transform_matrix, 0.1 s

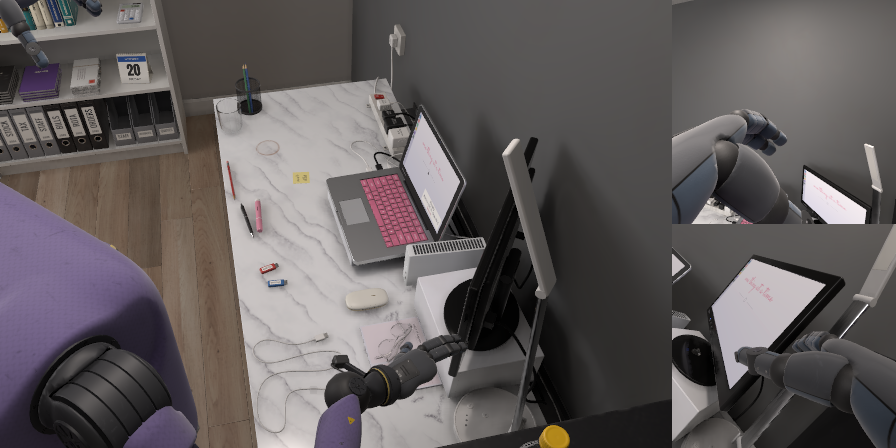R 460 -459 291, 45 -23 -86, 76 -40 50, 59, tips 72 44 88, 26 120 94, 7 120 94. L 330 79 851, 17 -78 -60, -92 8 -37, 83, tips 17 11 104, 26 -92 107, 7 -92 107. Camera -114 -643 1286, 58 38 -73, 55 -84 0
right matrix: 0.463 0.765 0.447 0.460 0.886 -0.402 -0.230 -0.459 0.004 0.503 -0.864 0.291; gripper: 0.059; thumb: 0.072 0.044 0.088; index: 0.026 0.120 0.094; middle: 0.007 0.120 0.094
left matrix: -0.342 -0.924 0.169 0.330 -0.615 0.084 -0.784 0.079 0.711 -0.372 -0.597 0.851; gripper: 0.083; thumb: 0.017 0.011 0.104; index: 0.026 -0.092 0.107; middle: 0.007 -0.092 0.107

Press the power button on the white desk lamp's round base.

right gripper: 0.024; thumb: 0.052 0.087 0.063; index: 0.026 0.127 0.086; middle: 0.007 0.127 0.086
left matrix: -0.343 -0.924 0.169 0.330 -0.614 0.084 -0.784 0.079 0.711 -0.373 -0.597 0.851
